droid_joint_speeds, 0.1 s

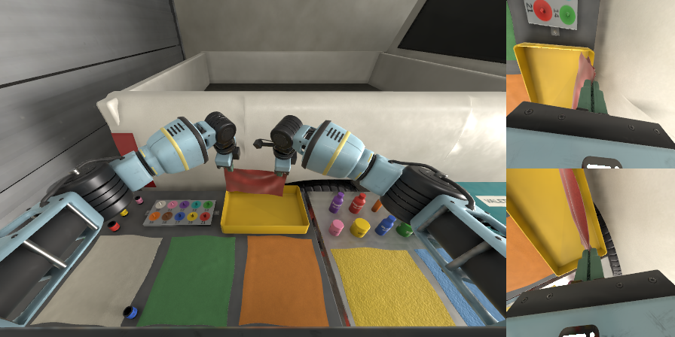R joints 89 18 -75 75 61 -89 -30, 600 -101 215, 29 -4 -96, 95 -11 29, 2. L joints 90 14 -75 66 63 -84 132, 626 87 216, 29 -3 -96, 95 -12 29, 2. Torso joints 500. Base. Head 0 40. Camera 121 0 635, 77 0 -64, 0 -100 0

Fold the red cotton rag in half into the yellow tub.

[0.00, 0.10, 0.02, -0.17, -0.01, 0.23, -0.48, 0.99, 0.00, -0.22, -0.05, -0.19, -0.19, 0.05, 0.30, 1.00, 0.000, 0.000, 0.000, 0.00, 0.00, 0.00]
